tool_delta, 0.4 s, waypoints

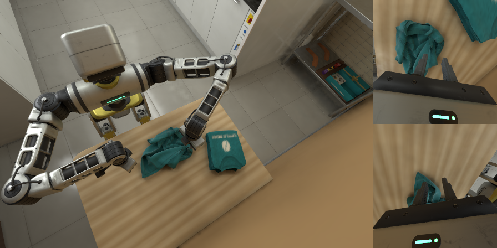R -164 825 163, 0 100 1, -85 0 53, 35. L 111 804 265, 0 100 1, 64 0 -77, 35. Base. Camera 1768, 11 91 41, 99 -12 0

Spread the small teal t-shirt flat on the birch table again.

R488451537500501523500 L500500500 B500500500
